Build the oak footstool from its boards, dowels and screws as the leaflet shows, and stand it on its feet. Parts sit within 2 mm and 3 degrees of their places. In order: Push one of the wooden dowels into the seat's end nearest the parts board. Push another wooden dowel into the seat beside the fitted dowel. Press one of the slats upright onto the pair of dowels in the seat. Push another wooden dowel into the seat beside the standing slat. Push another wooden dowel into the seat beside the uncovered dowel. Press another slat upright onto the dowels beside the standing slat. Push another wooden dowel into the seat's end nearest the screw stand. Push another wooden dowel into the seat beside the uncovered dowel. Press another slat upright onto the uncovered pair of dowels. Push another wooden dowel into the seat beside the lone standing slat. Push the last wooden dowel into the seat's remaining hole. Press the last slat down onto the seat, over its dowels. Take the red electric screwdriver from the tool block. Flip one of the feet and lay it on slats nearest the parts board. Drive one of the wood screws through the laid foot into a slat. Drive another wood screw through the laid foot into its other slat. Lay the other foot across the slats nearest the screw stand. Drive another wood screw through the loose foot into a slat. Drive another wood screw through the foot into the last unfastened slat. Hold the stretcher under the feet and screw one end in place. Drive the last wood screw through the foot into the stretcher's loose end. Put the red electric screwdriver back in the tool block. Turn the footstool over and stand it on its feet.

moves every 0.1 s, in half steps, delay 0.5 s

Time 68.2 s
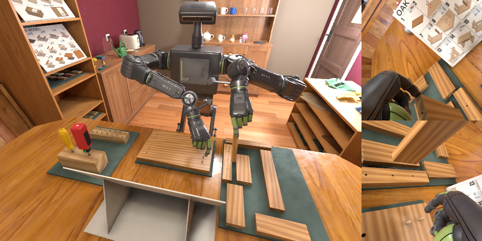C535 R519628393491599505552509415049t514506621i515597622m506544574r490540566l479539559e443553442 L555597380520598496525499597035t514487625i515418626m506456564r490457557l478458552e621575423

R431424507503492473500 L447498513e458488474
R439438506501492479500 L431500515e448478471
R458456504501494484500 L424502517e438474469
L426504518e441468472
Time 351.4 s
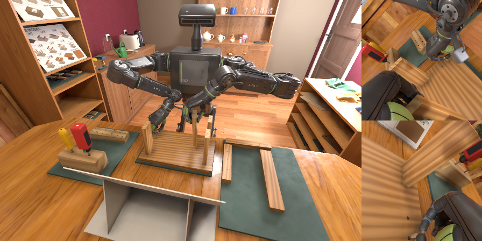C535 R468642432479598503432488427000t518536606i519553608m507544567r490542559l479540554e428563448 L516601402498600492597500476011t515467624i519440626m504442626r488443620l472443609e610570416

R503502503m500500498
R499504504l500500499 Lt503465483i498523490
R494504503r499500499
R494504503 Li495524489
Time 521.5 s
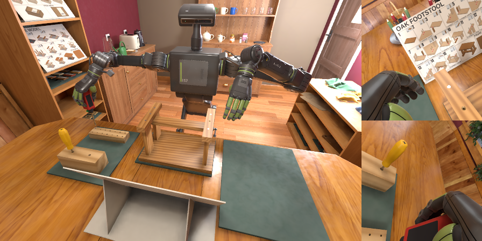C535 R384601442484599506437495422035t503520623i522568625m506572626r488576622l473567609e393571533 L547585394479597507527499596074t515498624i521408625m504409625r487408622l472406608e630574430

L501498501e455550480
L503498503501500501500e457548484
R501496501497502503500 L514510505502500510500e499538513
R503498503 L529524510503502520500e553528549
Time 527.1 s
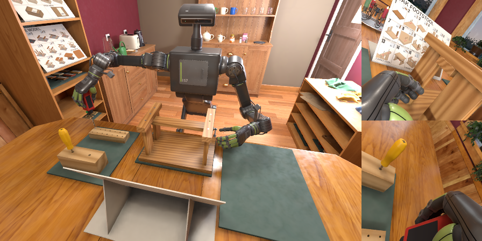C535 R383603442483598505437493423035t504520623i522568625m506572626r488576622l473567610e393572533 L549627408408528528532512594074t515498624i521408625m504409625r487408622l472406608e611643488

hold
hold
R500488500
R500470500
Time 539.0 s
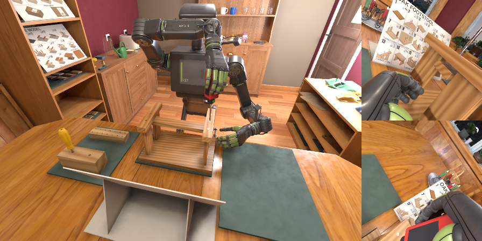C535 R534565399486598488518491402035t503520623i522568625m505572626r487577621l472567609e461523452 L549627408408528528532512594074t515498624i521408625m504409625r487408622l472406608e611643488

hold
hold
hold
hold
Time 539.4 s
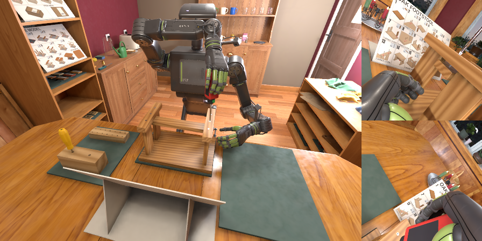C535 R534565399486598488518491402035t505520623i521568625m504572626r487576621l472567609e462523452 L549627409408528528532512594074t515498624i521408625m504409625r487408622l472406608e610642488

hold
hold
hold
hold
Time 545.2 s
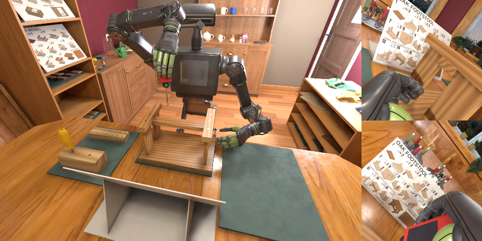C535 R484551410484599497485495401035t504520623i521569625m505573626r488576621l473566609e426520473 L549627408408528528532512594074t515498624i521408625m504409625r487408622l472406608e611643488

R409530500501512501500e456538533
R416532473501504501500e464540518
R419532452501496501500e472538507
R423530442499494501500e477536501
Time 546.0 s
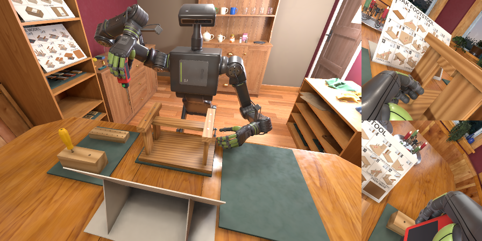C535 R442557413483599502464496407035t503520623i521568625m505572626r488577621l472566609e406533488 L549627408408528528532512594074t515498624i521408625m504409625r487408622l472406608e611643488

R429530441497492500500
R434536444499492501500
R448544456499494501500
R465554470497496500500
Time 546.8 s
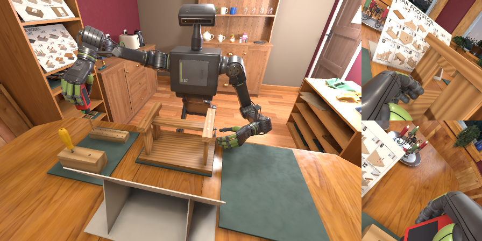C535 R408574387483599501475497403035t503520623i521568625m505572626r488577621l472566609e403546482 L549627408408528528532512594074t515498624i521408625m504409625r487408622l472406608e611643488

R500536500
R501514501
hold
hold
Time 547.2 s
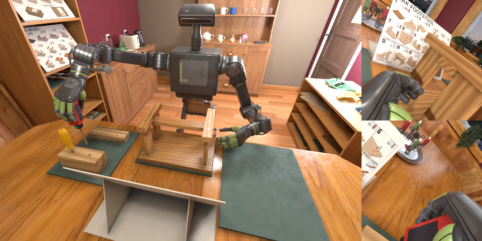C535 R404588384483599500477496403035t503520623i521568625m505572626r488577621l472566609e401553482 L549627408408528528532512594074t515498624i521408625m504409625r487408622l472406608e611643488

Rt502530491i500486496l501501500
hold
hold
R504494501
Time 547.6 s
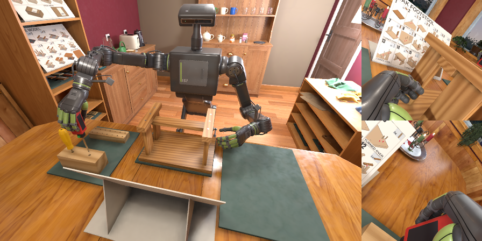C535 R403595383483599500477496403035t503520623i521568625m505572626r488577621l472566609e400554482 L549627408408528528532512594074t515498624i521408625m504409625r487408622l472406608e611643488

hold
hold
hold
R503496500499504501500
R503498500499508501500
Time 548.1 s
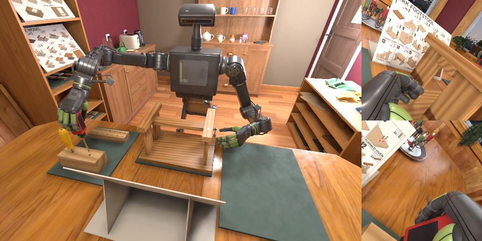C535 R403595383483599500477496403035t503520623i523568625m505572626r488577621l473567609e400554482 L549627408408528528532512594074t515498624i521408625m504409625r487408622l472406608e611643488

R503498500497510500500
R503498500497512500500
R503502500499512501500
R500506500499508501500
R499512501499504501500t504530491i498487496l500499500
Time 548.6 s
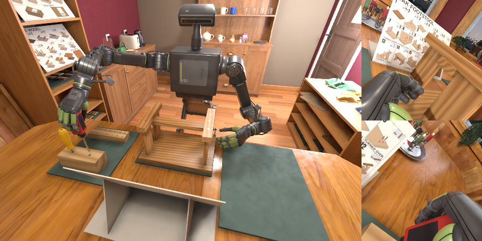C535 R403595383483598499475495403035t503520623i523568625m505572626r488577621l473568609e400554482 L549627408408528528532512594074t515498624i521408625m504409625r487408622l472406608e611643488

R497518500
R499528501
R501536501
R501544501
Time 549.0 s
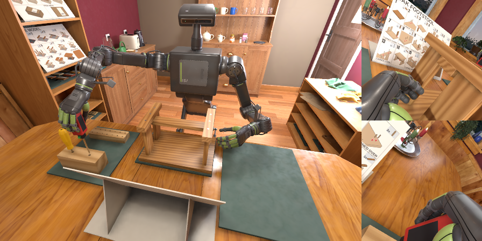C535 R404596382482598499467493406035t503520623i523568625m505572626r488577621l473568609e401554481 L549627408408528528532512594074t515498624i521408625m504409625r487408622l472406608e611643488

R501546501e499512499
R500540503
R500526503
R500512503
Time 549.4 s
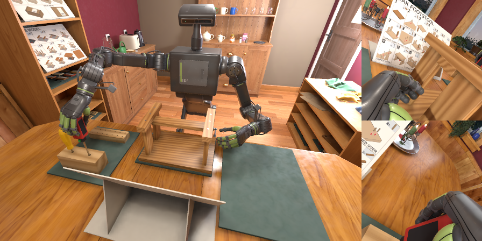C535 R403602382482598499466493406035t503520623i521568625m505572626r488577621l472567609e400557481 L549627408408528528532512594074t515498624i521408625m504409625r487408622l472406608e611643488

hold
hold
R500498503500502500500t502524495i500490498m499493498r500497500
Rt501508499i500497499m500497499r500499500
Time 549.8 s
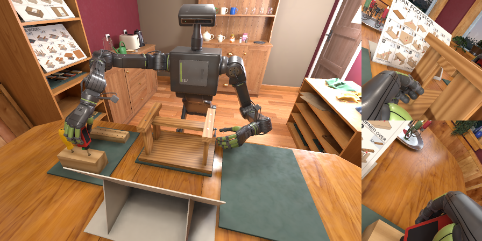C535 R403612382482598499466493406035t503520623i521568625m505572626r488577621l472567609e400560480 L549627408408528528532512594074t515498624i521408625m504409625r487408622l472406608e611643488

Rt500499500i500501500m500501500r500501500l500501500
Rt500497500i500503500m501503500r500503500l500504500
R501496501t499496499i500505500m500505500r500505500l500505500
Rt505485500i499517500m500516499r500516500l500521500
R501498501t508487500i499517500m499513499r500514500
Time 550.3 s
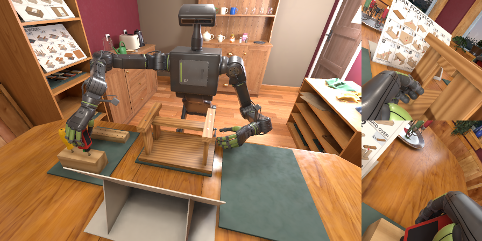C535 R403613382482598499465493406036t503520623i522568625m505573626r488577622l472567609e400560480 L549627408408528528532512594074t515498624i521408625m504409625r487408622l472406608e611643488

Rt509492501r500506500l501512500
Rt506499501r500498500
Rm499500500
R501496501t502501500l500502499
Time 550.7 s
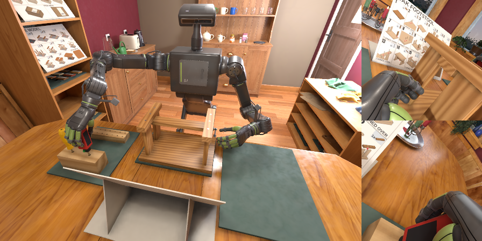C535 R403613382482598499465493407045t503515623i522573625m505577626r488581622l472572609e400560480 L549627408408528528532512594074t515498624i521408625m504409625r487408622l472406608e611643488

R501484501l500503499
R501466501
R501440501
R501418501l500501500
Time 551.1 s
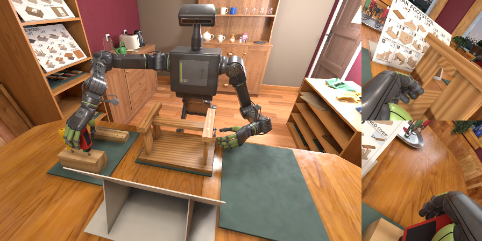C535 R403613382482598499465493406069t513504624i521588625m505589625r488590622l473589609e400560480 L549627408408528528532512594074t515498624i521408625m504409625r487408622l472406608e611643488

R501402501e508462500
R503404506500498500500e509460503
R513428518497496489500
R526458530494496478500
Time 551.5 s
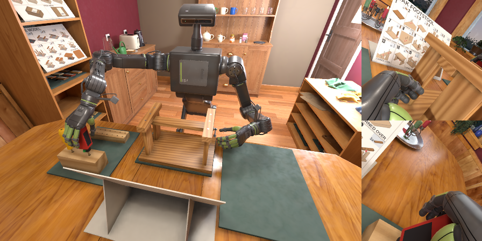C535 R403608382482598499465493406068t515505624i521588625m504588625r488589622l473591609e400558480 L549627408408528528532512594074t515498624i521408625m504409625r487408622l472406608e611643488

R534480540492494471500
R538492544490492466500
R540498548489492465500
R541498547489494465500
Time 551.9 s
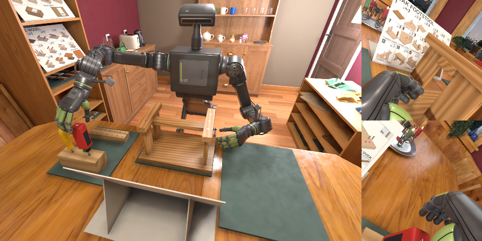C535 R404589383483599498466493406068t515505624i521588625m504588625r488589622l473591609e401551482 L549627408408528528532512594074t515498624i521408625m504409625r487408622l472406608e611643488

R541498544492494465500
R543502545492492465500
R543516545490492464500
R540536545490492464500
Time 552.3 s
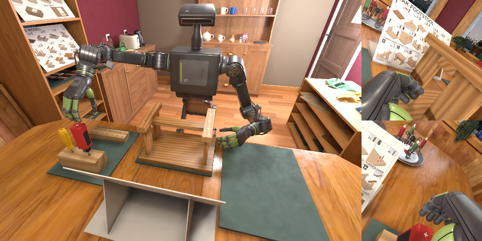C535 R412585391507599491469494405068t515505624i521588625m504588625r488589622l473591609e396555493 L549627408408528528532512594074t515498624i521408625m504409625r487408622l472406608e611643488

R535562538490492466500
R532582530492492468500
R529578519492494468500
R523564508490494466500
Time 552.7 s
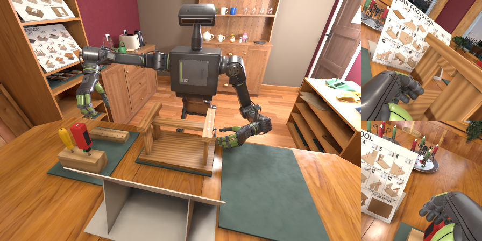C535 R422586400532593485473494404068t515505624i521588625m504588625r488589622l473591609e392561505 L549627408408528528532512594074t515498624i521408625m504409625r487408622l472406608e611643488

R518552501490492466500
R515544495492494468500
R514540494492494468500
R512538493490494469500
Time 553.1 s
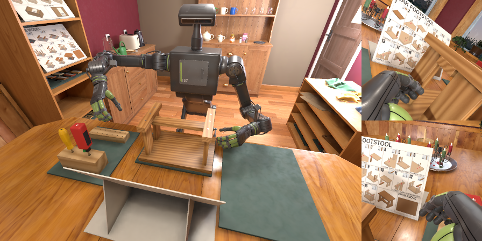C535 R431600408556581482477494403068t515505624i521588625m504588625r488589622l473591609e391569515 L549627408408528528532512594074t515498624i521408625m504409625r487408622l472406608e611643488

R512536493492494471500
R514534494492494473500
R518530492491494475500
R520528494492496476500
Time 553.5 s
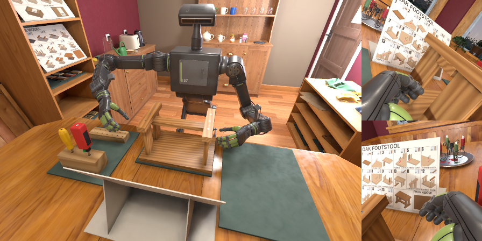C535 R435611408575563480480493402068t515505624i521588625m504588625r488589622l473591609e391574515 L549627408408528528532512594074t515498624i521408625m504409625r487408622l472406608e611643488

R518530495494496478500
R531530493495498482500e522576494
R546524491498498490500e521562492
R539512493e514536494
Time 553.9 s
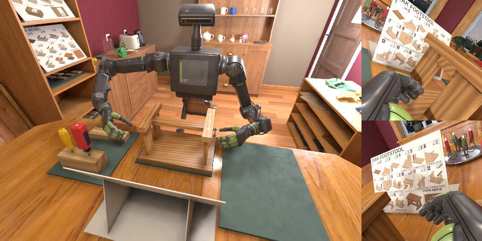C535 R439619406587544481483490402068t515505624i521588625m504588625r488589622l473591609e392584511 L549627408408528528532512594074t515498624i521408625m504409625r487408622l472406608e611643488

R517502497499500499500e506514497
hold
hold
hold
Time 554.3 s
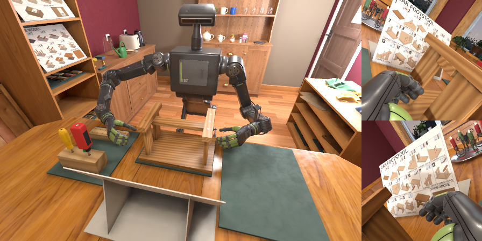C535 R445625405594530481484489402068t515505624i521588625m504588625r488589622l473591609e396599510 L549627408408528528532512594074t515498624i521408625m504409625r487408622l472406608e611643488

hold
R500500500
hold
R501500499
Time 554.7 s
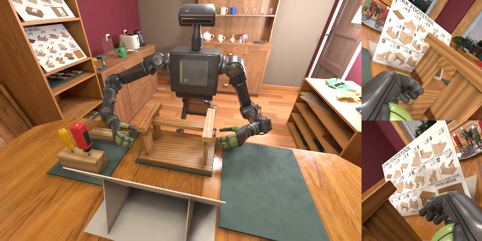C535 R448626404594529481484488402068t515505624i521588625m504588625r488589622l473591609e397601510 L549627408408528528532512594074t515498624i521408625m504409625r487408622l472406608e611643488

hold
hold
hold
Lt500501500i500499500
Lt500505500i501494500m500496500r500511500l500505502
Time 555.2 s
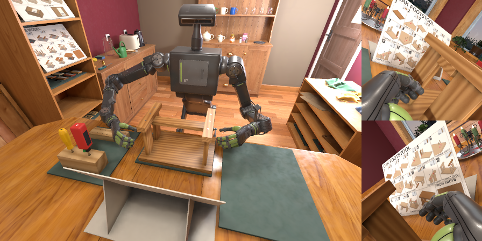C535 R448626404594529481484488402068t515505624i521588625m504588625r488589622l473591609e397601509 L549627408408528528532512594074t515498624i521408625m504409625r487408622l472406608e611643488

Lt500510500i502489500m501491501r501537486l503527502
Lt500512499i502490499m502488500r502549461l507551484
Li502493499m502490500r502534452l506547459
Lt501504499r501513462l503523453
Lr501502483l500502470
Lt500501500m500499500l500498492
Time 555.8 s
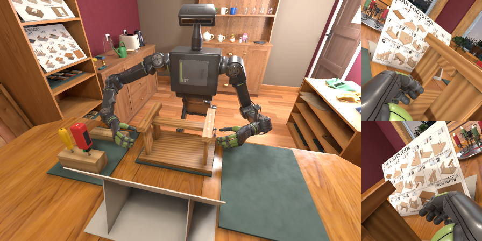C535 R448626404594529481484488402068t515505624i521588625m504588625r488589622l473591609e397601509 L549627408408528528532512594086t515504625i522401626m504404626r488425619l473417611e611643488

Lr500500498l501500498
Rt500499500i500502500m500501500r499499500 Ll500500498
Rt500494501i501507501m501504501r500488498l500495502 Ll500500498
Rt500488500i502513500m501511501r500466485l503474501
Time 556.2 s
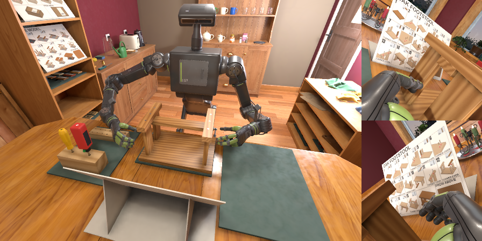C535 R448626404594529481484488402068t515505624i521588625m504588625r488589622l473591609e397601509 L549627408408528528532512594096t515512623i524396625m506394626r490460568l479462563e611643488

Rt501486499i502512499m502515500r502455462l507451483
Rt501489498i502508499m502513499r502467451l506455459
Ri501505499r502487463l504480454
Rr501498484l500498470
Rt500499500r500500495l500502491
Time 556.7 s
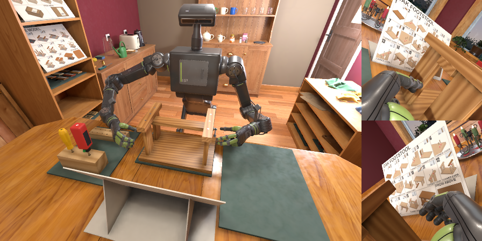C535 R448626404594529481484488402077t514501625i522594626m504591626r488581620l473587610e397601509 L549627408408528528532512594096t515512623i524396625m506394626r490460566l479461560e611643488

Rr500500498l500500498
Rl500500498
R507502501t500512501i500491501m500490500 L494502503t500489502i500509501m500509500
R524514498501500501500i500488501m500487500 L478506506t500486502i500512501m500512500
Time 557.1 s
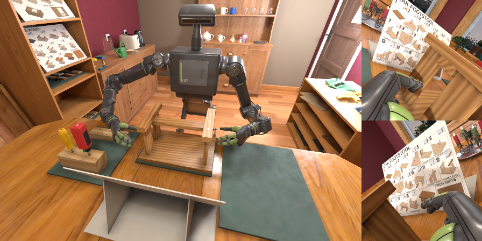C535 R448626404594529481484488402096t515488623i524606624m506606625r490540569l479538566e397601509 L549627408408528528532512594096t515512623i524396625m506394626r490460566l479461560e611643488

R539524496t500507500i500492500m500489500e515532492 L462510511t500493501m500511500
R545524493t500503500i500495500m500495500e520540491 L459512511499500499500t500499500i500503498m500504500
R544520494t500502500e518534492 L464510513i500499499m500502500
R538512495t500501500i500499500e515526492 L468508511
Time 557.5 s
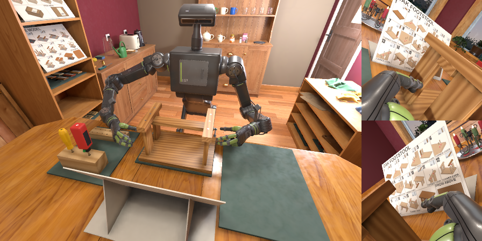C535 R448626404594529481484488402096t515488623i524606624m506606625r490540566l479539561e397602509 L549627408408528528532512594096t515512623i524396625m506394626r490460566l479461560e610643488

R528508496t500505501i500496500m500496500r500500499l500500499e512520493 L476506508t500500499
R516504498t500501500i500499500m500499500r500501500l501500500 Lt500497500
L499500501t500498500i500499500
Ri500502500m500502500 Lt500494501i500503500m500504500r500500499l500499499
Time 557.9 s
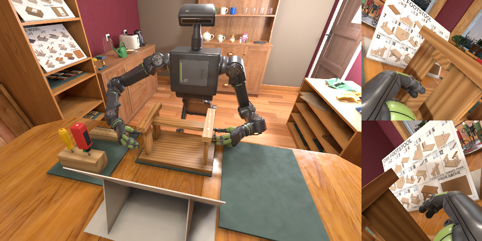C535 R456631403594529482484489402079t515499624i524594625m506593625r490540566l479539560e401609507 L541630410408529528532512594079t515502626i524408626m506406626r490460566l479461560e607644490

Ri500501500 Lt500499500i500501500m500501500r500500499
Rt500506500i500495500m500495500 Lt500495500i500502500m500503499
Ri500495500 Lt500499499i500503500m500505500r500500501
Rt500506500i500495500m500495500 Lt500498500
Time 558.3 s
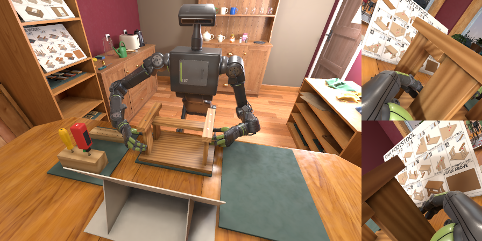C535 R461633402594529482484489402074t515502625i524591625m506591625r490540566l479539560e402611507 L537631412408529528532512594079t515501625i524407626m506407626r490460566l479461560e605645491

Rt500505500i500495500m500495500 Lt500497499i500503499m500505500
Rt500505500i500495500m500495500 Lt500496500i500503500m500505500
Rt500505500i500495500m500495500 Lt500496500i500505500m500505500
Rt499500500i500501500m500495500 Lt500495500i500506500m501500500
